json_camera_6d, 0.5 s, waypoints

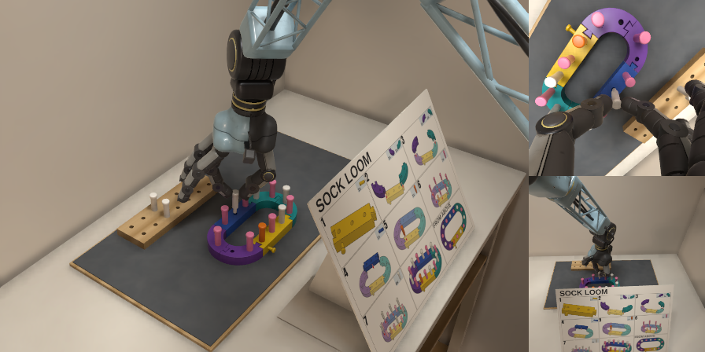R -53 23 1202, -14 80 58, -99 -9 -12, 10, tips 0 -18 176, 30 97 175, 0 15 178, -30 97 175. Base. Camera 823, 2 -81 -59
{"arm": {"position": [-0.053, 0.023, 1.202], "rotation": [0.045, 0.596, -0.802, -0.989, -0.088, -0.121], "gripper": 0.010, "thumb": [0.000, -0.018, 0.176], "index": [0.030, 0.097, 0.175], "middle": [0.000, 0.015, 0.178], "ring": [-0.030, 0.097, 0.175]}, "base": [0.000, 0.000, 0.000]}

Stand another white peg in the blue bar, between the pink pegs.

{"arm": {"position": [-0.054, 0.030, 1.209], "rotation": [0.046, 0.594, -0.803, -0.987, -0.095, -0.126], "gripper": 0.000, "thumb": [0.000, -0.012, 0.174], "index": [0.030, 0.094, 0.176], "middle": [0.000, 0.007, 0.175], "ring": [-0.030, 0.096, 0.176]}, "base": [0.001, 0.000, 0.001]}
